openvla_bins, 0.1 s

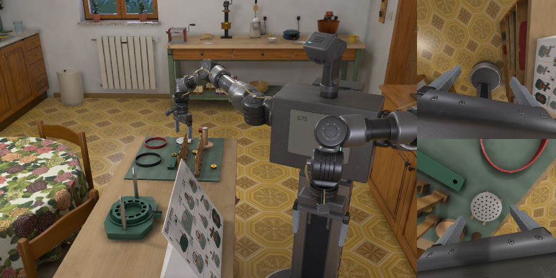R -135 -31 2134, 2 91 42, -64 -31 70, 100. L 289 250 1045, 2 91 42, -88 -19 43, 110. Base. Camera 932, -2 -91 -42

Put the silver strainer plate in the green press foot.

128 129 128 128 128 128 232 128 128 128 128 128 128 255 128 128 128
